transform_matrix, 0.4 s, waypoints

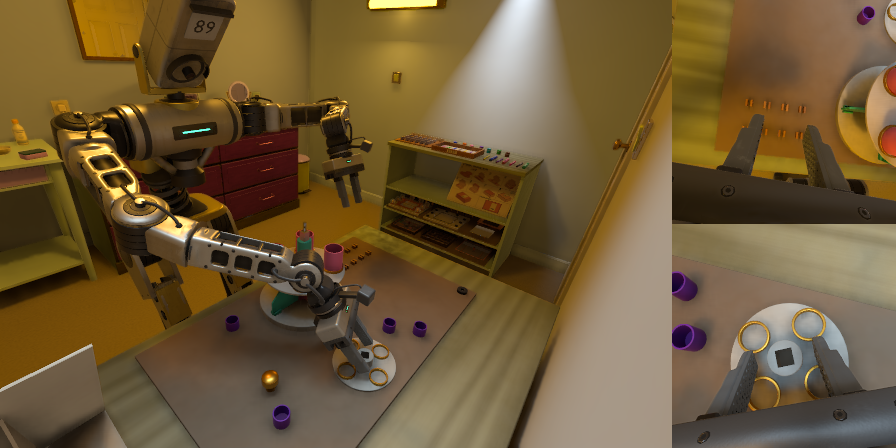R 676 -44 38, 52 25 -82, 44 -90 0, 56. L 428 249 193, 42 -6 -91, -15 -99 0, 40. Base. Camera 883 -454 547, -52 72 -46, 79 61 6
right matrix: 0.733 0.442 0.517 0.676 0.362 -0.897 0.252 -0.044 0.575 0.002 -0.818 0.038; gripper: 0.056
left matrix: 0.896 -0.150 0.418 0.428 -0.137 -0.989 -0.062 0.249 0.422 -0.002 -0.907 0.193; gripper: 0.040
base: 0.000 0.000 0.000

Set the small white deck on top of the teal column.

right gripper: 0.027
left matrix: 0.896 -0.151 0.417 0.427 -0.137 -0.989 -0.062 0.249 0.422 -0.001 -0.907 0.193
